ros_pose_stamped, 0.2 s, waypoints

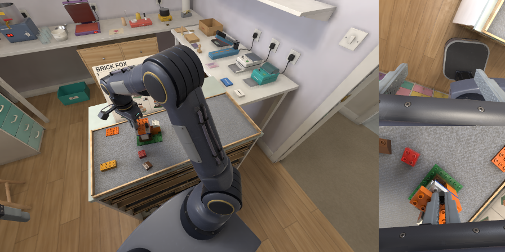R 506 -128 129, 0 0 -100, 95 31 1, 8. L 328 291 234, 0 0 -100, 0 -100 0, 110. Base. Head -40 52. Camera 28 -47 660, 47 -40 -79, -65 -76 0
right_pose: {position: {x: 0.5059, y: -0.1280, z: 0.1289}, orientation: {x: 0.588, y: 0.809, z: 0.003, w: 0.001}}
right_gripper: {position: 0.0083}
left_pose: {position: {x: 0.3280, y: 0.2912, z: 0.2336}, orientation: {x: 1.000, y: 0.000, z: -0.001, w: 0.001}}
left_gripper: {position: 0.1100}
base: {forward: 0.0000, left: 0.0000, turn_left: 0.000}
head: {pan: -0.706, tilt: 0.911}

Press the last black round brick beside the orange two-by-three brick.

right_pose: {position: {x: 0.5051, y: -0.1282, z: 0.1271}, orientation: {x: 0.589, y: 0.808, z: -0.003, w: -0.001}}
right_gripper: {position: 0.0059}
left_pose: {position: {x: 0.3287, y: 0.2910, z: 0.2336}, orientation: {x: 1.000, y: 0.000, z: -0.001, w: 0.000}}
base: {forward: 0.0003, left: 0.0006, turn_left: 0.000}
head: {pan: -0.705, tilt: 0.911}
